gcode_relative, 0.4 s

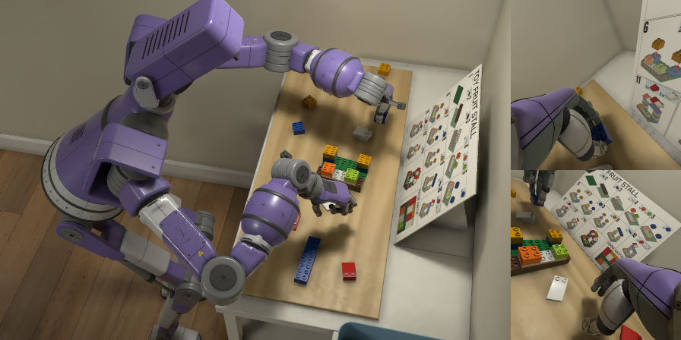R 525 -100 85, 0 -1 -100, 97 25 -1, 46, tips 15 16 124, 23 77 125, 6 77 126, -10 41 66. L 654 248 72, 1 0 -100, -27 -96 -1, 25, tips 15 -26 124, 24 -66 125, 7 -66 125, -10 -41 57. Base. Camera 507 -1076 1498, -10 61 -79, 99 10 -5

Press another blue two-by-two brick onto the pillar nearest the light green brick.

T1 G91 G1 X0.0 Y0.0 Z0.0 A0.0 B0.0 C0.0 S45.8
T2 G91 G1 X-15.7 Y-54.1 Z24.4 A-0.1 B0.1 C-32.7 S10.8
T2 M100 (ring) 0.0 -0.9 -1.0
